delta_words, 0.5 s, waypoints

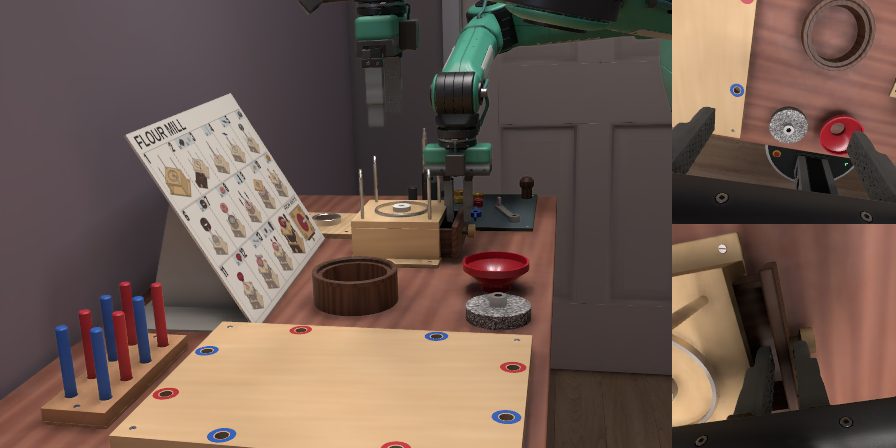R 190 386 1438, 0 100 0, 97 0 -24, 17. L 56 155 1119, 0 100 0, 24 0 97, 110. Base. Camera 1253, -1 26 96, 100 6 0

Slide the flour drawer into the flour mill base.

R right 3 up 17 near 1 L right 0 B500500500
